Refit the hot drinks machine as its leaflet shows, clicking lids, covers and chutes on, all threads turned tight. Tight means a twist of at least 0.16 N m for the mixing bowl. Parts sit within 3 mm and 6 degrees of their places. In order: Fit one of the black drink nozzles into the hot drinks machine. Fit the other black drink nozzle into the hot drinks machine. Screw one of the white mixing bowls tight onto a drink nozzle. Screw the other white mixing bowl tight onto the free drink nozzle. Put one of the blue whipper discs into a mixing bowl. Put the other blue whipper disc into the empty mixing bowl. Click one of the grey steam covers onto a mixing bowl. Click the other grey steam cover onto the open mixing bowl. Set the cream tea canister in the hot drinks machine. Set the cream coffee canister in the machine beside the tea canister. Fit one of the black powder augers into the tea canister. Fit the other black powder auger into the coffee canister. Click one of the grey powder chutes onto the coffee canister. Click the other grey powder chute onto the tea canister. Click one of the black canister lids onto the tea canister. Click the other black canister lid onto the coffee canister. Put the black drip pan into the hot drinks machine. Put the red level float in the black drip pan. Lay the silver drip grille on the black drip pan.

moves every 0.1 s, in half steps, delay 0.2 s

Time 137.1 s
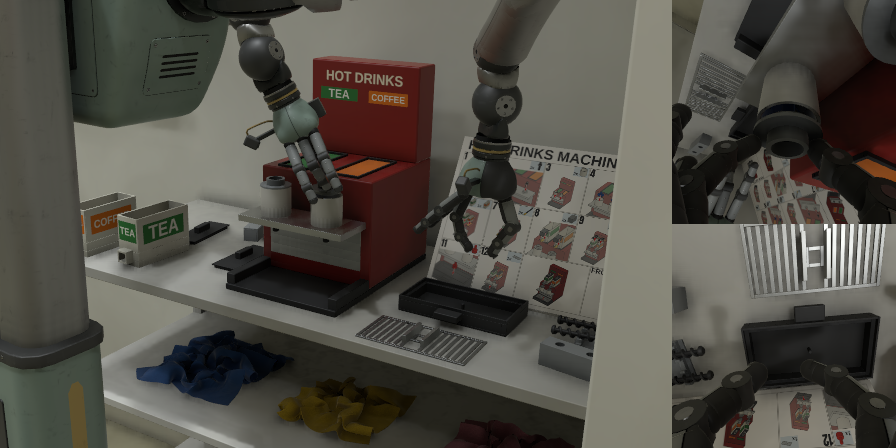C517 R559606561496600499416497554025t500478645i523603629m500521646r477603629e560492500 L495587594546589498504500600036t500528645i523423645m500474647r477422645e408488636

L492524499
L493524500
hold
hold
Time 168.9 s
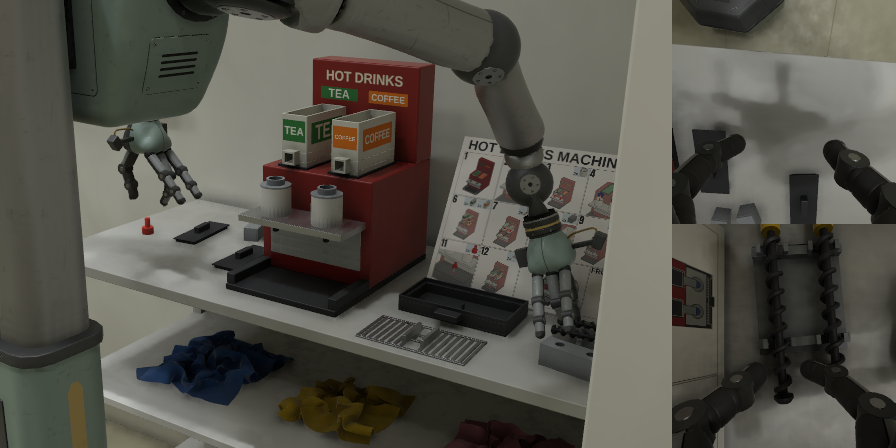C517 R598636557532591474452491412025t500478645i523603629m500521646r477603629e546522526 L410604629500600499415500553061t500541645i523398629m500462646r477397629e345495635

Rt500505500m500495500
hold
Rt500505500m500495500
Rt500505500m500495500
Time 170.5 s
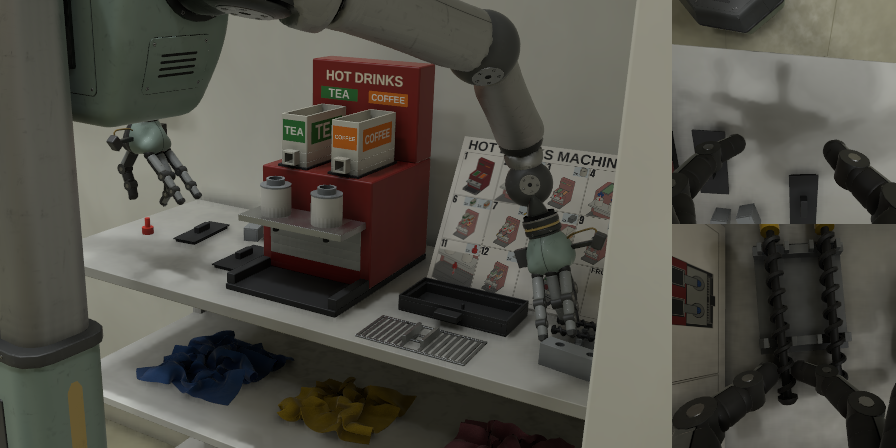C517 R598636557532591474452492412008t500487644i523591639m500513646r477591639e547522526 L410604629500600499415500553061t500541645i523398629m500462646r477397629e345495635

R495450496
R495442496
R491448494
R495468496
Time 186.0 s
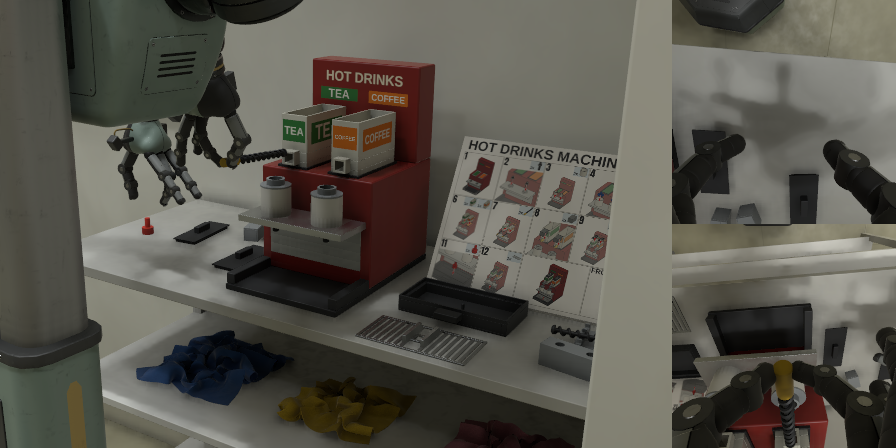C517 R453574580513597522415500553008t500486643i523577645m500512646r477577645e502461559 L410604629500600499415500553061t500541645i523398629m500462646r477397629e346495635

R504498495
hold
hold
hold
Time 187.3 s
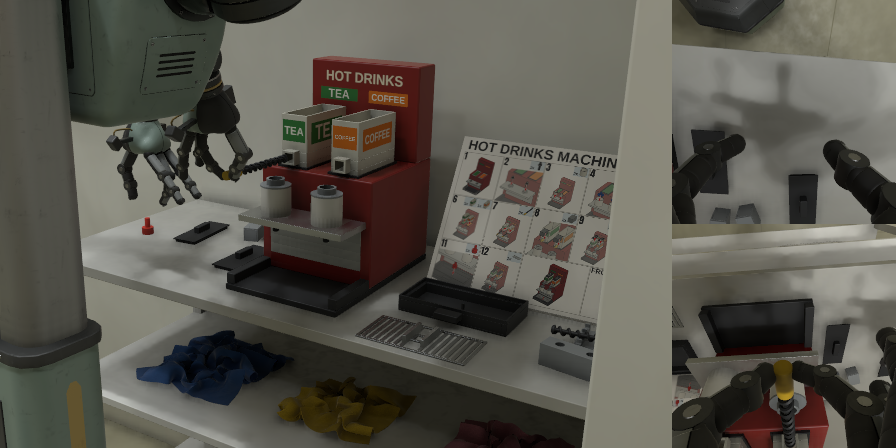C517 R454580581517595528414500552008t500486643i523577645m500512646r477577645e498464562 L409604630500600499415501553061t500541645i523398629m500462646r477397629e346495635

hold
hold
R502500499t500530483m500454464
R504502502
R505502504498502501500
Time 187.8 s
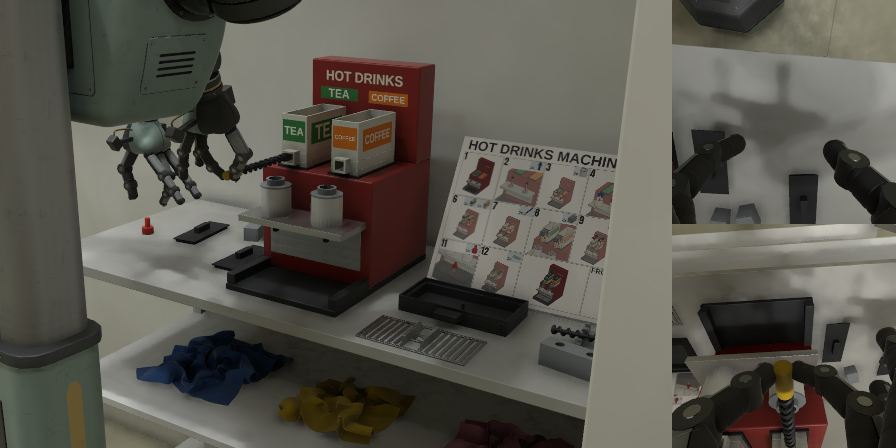C517 R454580581517594529414500551008t500486643i523577645m500512646r477577645e497464562 L410604629500600499415501553061t500541645i523398629m500462646r477397629e346495635

R505500504
R506500505
R506502505
R505500506
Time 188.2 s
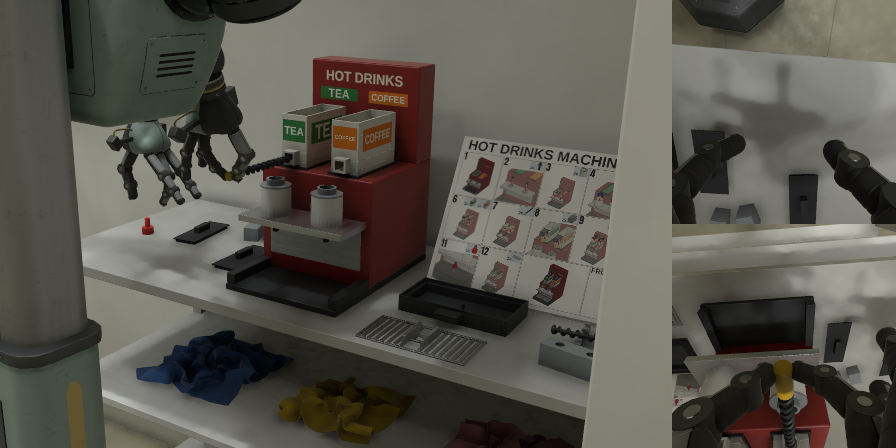C517 R455581582517595528415500552008t500486643i523577645m500512646r477577645e498465562 L410604629500600499415501553061t500541645i523398629m500462646r477397629e346495635

R504498505
R504498502
hold
hold
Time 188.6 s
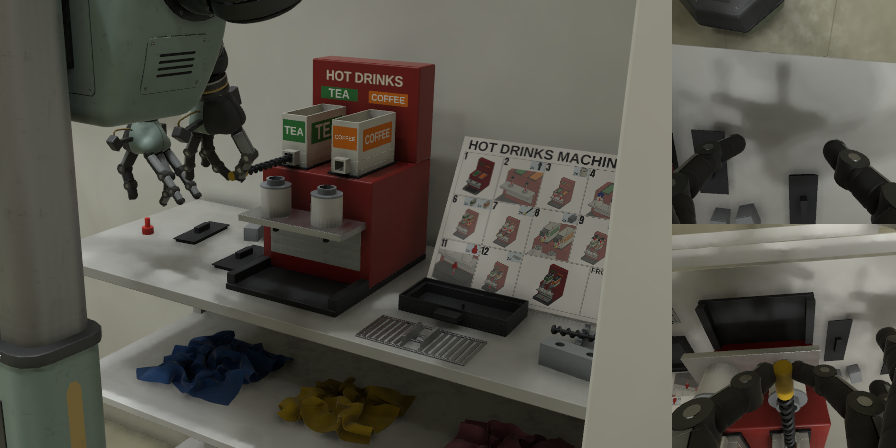C517 R456581584517595528415500552008t500486643i523577645m500512646r477577645e500465562 L410604629500600499415501553061t500541645i523398629m500462646r477397629e346495635

hold
R516498521504500502500t500526487m500459472
R531496544506500505500t500521490m500465478e541498484
R543498560510500513500t500518492m500469482e570506473
R548498567514498522500t500516494m500472485e594516459
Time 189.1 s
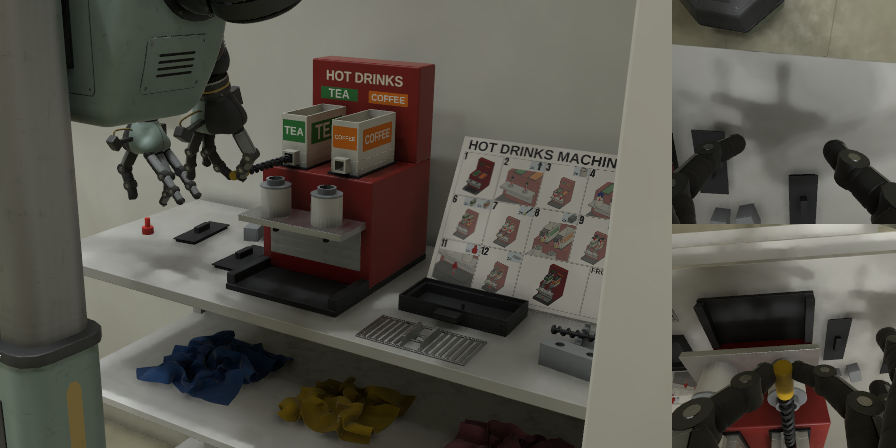C517 R458581586516594529415499552008t500485643i523577645m500512646r477577645e502465561 L409604629500600499415501553061t500541645i523398629m500462646r477397629e346495635

R548498567515498526500t500514495m500475487e597524452
R547496565515500524500t500513495m500477488e587528452
R538498554512500516500t500513495m500478489e557524467
R528498544506500508500t500513495m500479490
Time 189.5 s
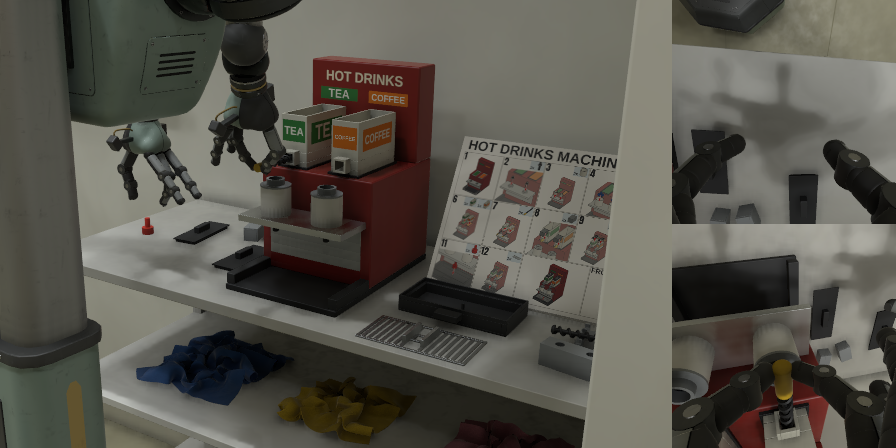C517 R467581601503593536416483551009t500484644i523577645m500511646r477577645e519467553 L410604630500600499415501553061t500541645i523398629m500462646r477397629e346495635

R523498538502500503500t500512495m500480490
R520498533
R514498519503500500500m500481491
Rt500512496
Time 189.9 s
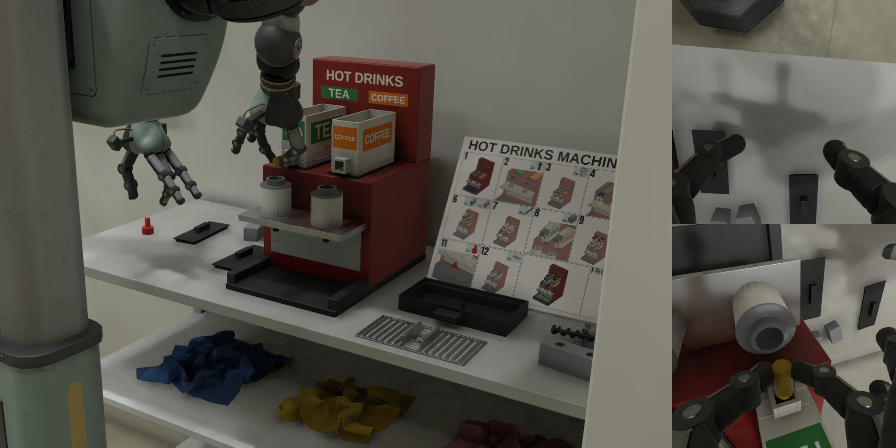C517 R474581612496591541417474550010t500484644i523577645m500512646r477577645e528471548 L409604629500600499415501553061t500541645i523398629m500462646r477397629e345496635

hold
hold
hold
hold
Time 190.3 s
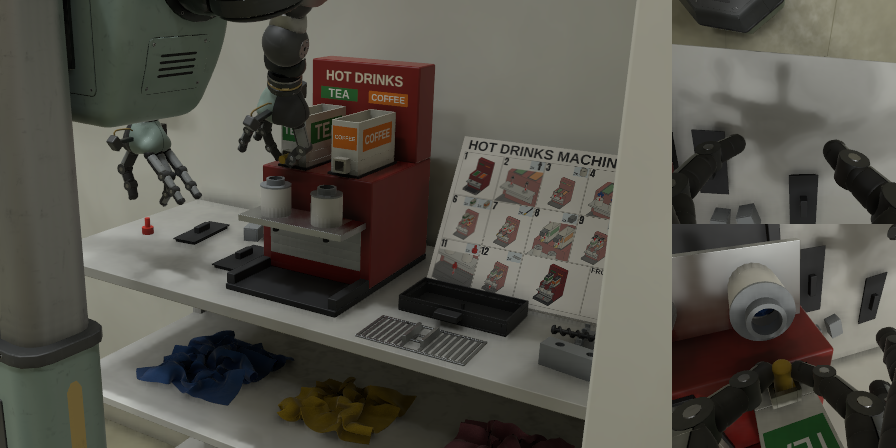C517 R476581615496591542418473550010t500484644i523577645m500512646r477577645e529472548 L410604629500600499415501553061t500541645i523398629m500462646r477397629e346496635

R499498496
R498498494t500509497m500486494
Rt500503499m500495498
Rt500499500m500501500
hold
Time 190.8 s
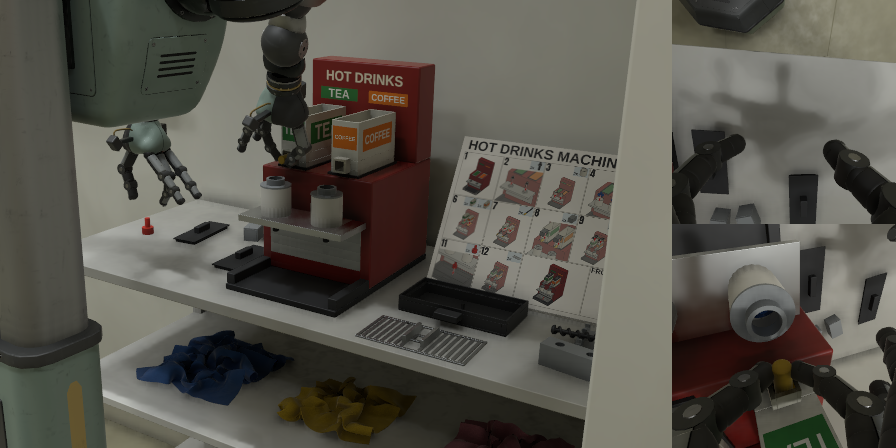C517 R476581614496591542418474550010t500484645i523577645m500512646r477577645e529472548 L410604629500600499415501553061t500541645i523398629m500462646r477397629e346496635

Rt500499500
Rt500499500m500501500
Rt500497500m500503500
Rt500495500m500505500
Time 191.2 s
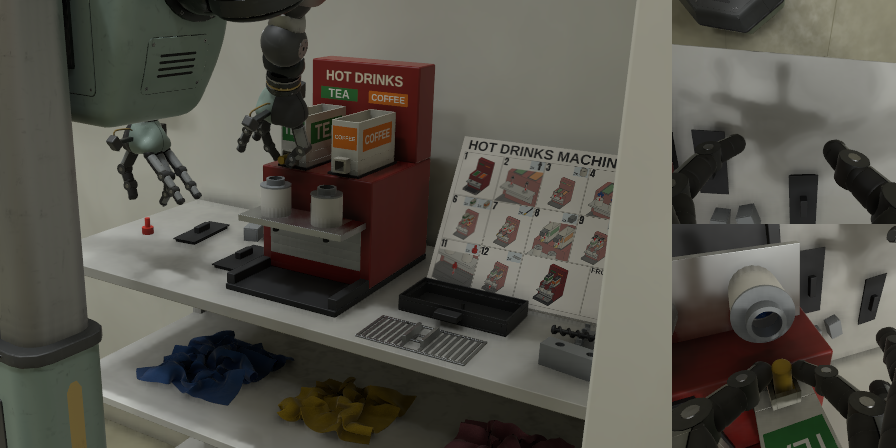C517 R476581614496591542418474550014t500482645i523577645m500513646r477577645e529472548 L410604629500600499415501553061t500541645i523398629m500462646r477397629e346496635

Rm500503500
Rt500498500i500509495m500504500r500509495
Rt500501500i500514492r500514492
Rt500501500i500514492r500514492
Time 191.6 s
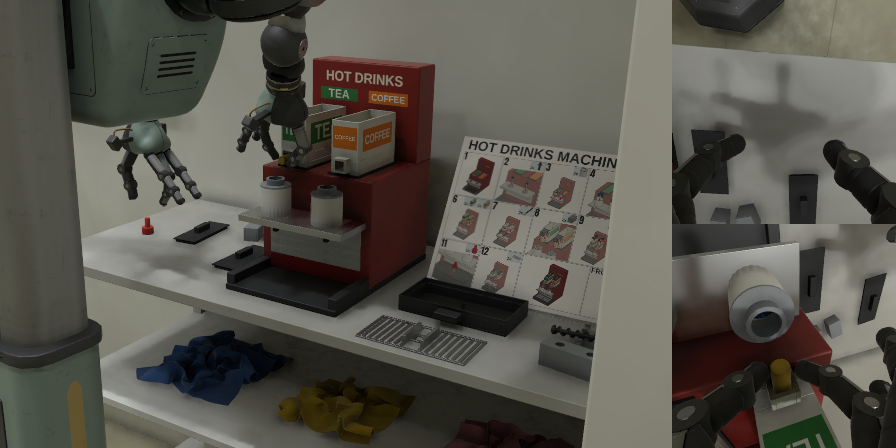C517 R476581614496591542418473550021t500478645i523577645m500517646r477577645e529472548 L410604629500600499415501553061t500541645i523398629m500462646r477397629e346496635

Ri500513491r500513491
Ri500511492m500501500r500511492
Ri500509493r500509493
hold
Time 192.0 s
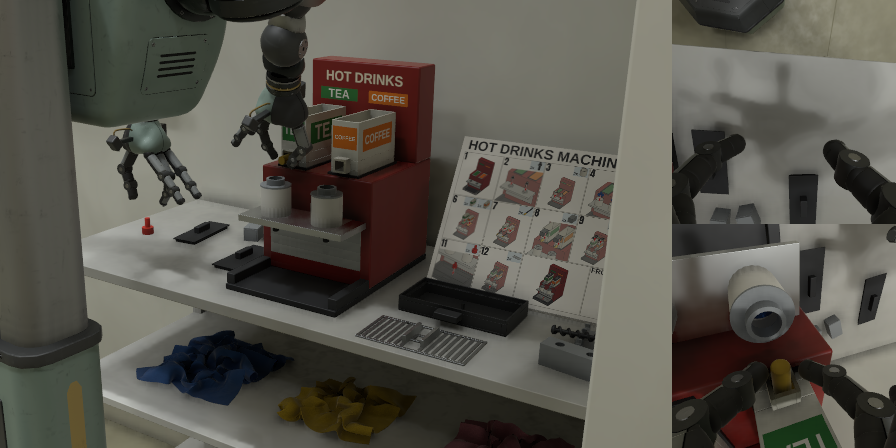C517 R476581614496591542418474550023t500478645i523593636m500519646r477593636e529472548 L410604629500600499415501553061t500541645i523398629m500462646r477397629e346496635

Ri500504497r500504497
Ri500503498r500503498
hold
hold
hold
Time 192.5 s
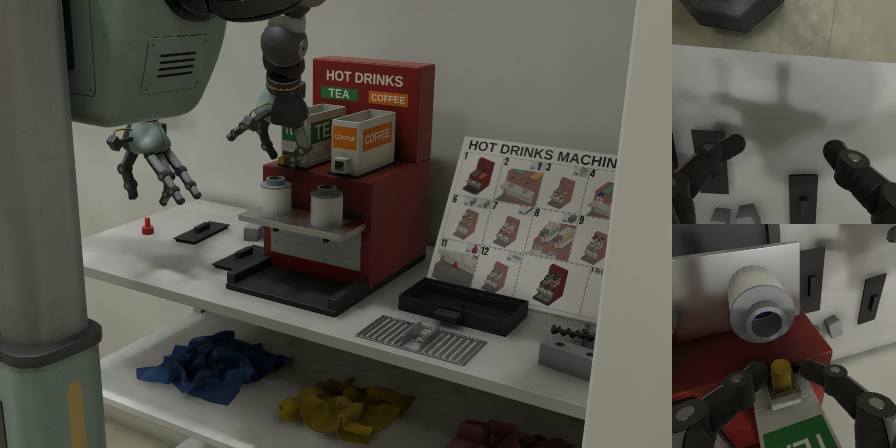C517 R476581614496591542418474550024t500478645i523602629m500520646r477602629e529472548 L410604629500600499415501553061t500541645i523398629m500462646r477397629e346496635

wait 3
R483488470499498498500
R472478443498494497500t500499500m500501500
R495486426491482492500e505472484
R531502419484468485500e517472472
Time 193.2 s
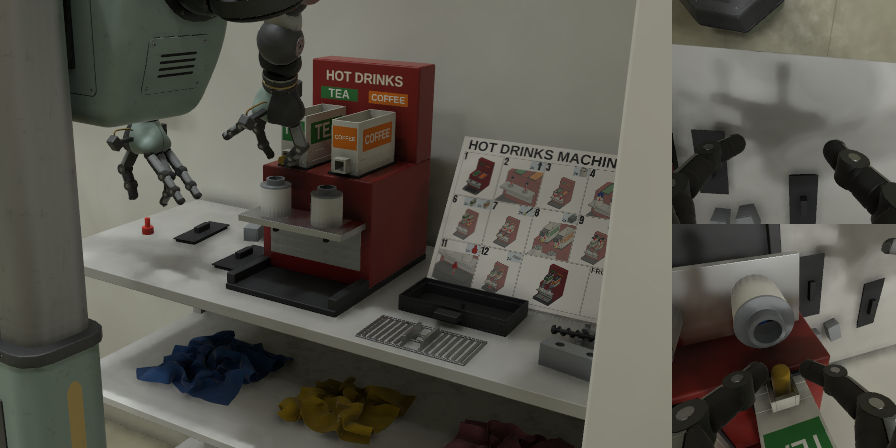C517 R474580611496591541417474549024t500478645i523602629m500520646r477602629e528471548 L410604630500600499415501553061t500541645i523398629m500462646r477397629e346496635

R571512421480460483500e533476455
R597516429476458485500e547486442
R607518429476458485500e555500436
R608516431479458486500e562528433
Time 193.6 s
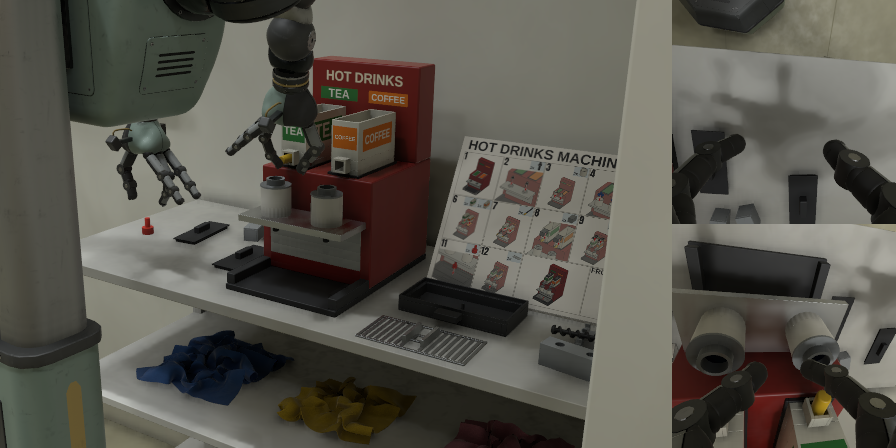C517 R486581592498596527404491525026t500477645i523602629m500521647r477602629e535464538 L409604629500600499415501553061t500541645i523398629m500462646r477397629e346496635

R607518429476458485500e559536435
R605518430476458485500e548536441
R604518432478458484500e542538443
R607518432478458484500e537544447
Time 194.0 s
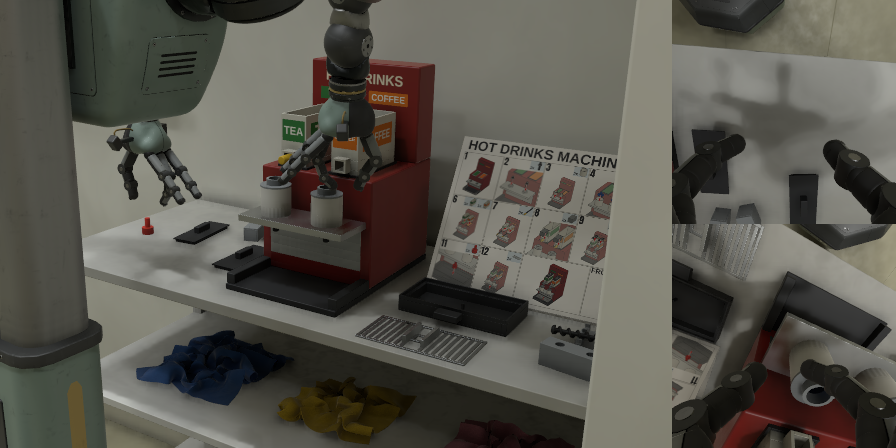C517 R507585579501599512400501498026t500477645i523602629m500521647r477602629e545469526 L410604629500600499415501553061t500541645i523398629m500462646r477397629e346495635

R608522434476456485500e527538457
R608528441478456487500e516520471
R608540451476456491500e509522488
R609548462474456492500e507538502
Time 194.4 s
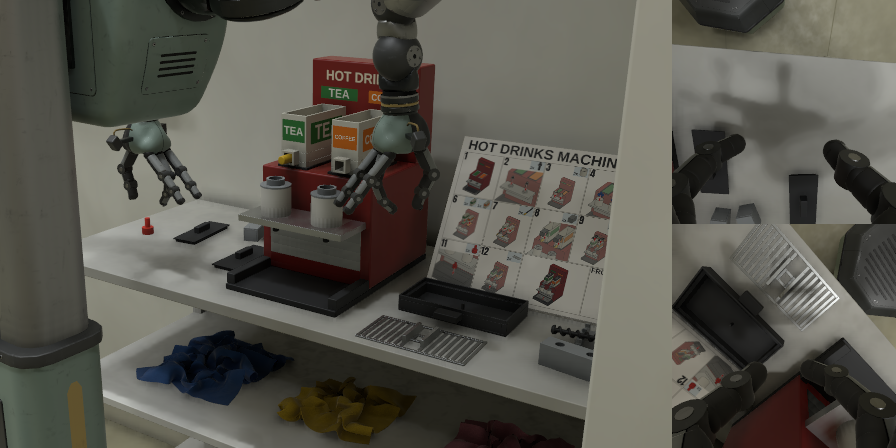C517 R534591563511599495408508461026t500477645i523602629m500521647r477602629e555478512 L410604629500600499415500553061t500541645i523398629m500462646r477397629e345496635

R608558474472458496500
R608564481472458499500
R608568484470456500500e489556546
R605568486473458500500e486566548
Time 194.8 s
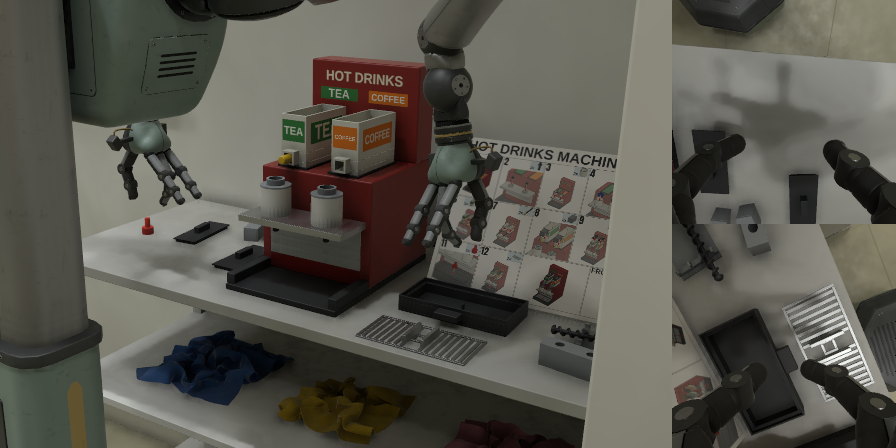C517 R555601556516597480423500436026t500477645i523602629m500521647r477602629e556484513 L410604629500600499415500553061t500541645i523398629m500462646r477397629e346495635

R602568486473460500500
R596566485474462499500e473582550
R570560487484474499500e480584527
R542552486492486499500e484568515
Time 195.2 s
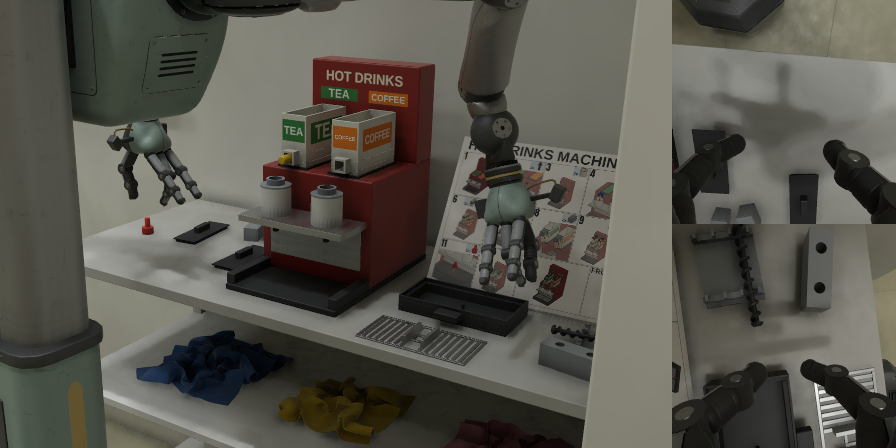C517 R578616552523591466446482418026t500477645i523602629m500521647r477602629e552496524 L410604629500600499415500553061t500541645i523398629m500462646r477397629e346495635

R518530494e488538507
hold
hold
hold
